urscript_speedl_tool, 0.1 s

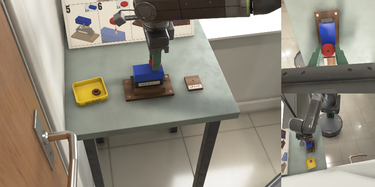R 27 629 665, 0 100 0, -16 0 99, 32. Camera 739, -1 75 66, 100 2 0

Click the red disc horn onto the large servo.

speedl(in_tool([0.002, -0.002, 0.016, 0.00, 0.00, 0.00]), a=5)
rq_move(206)
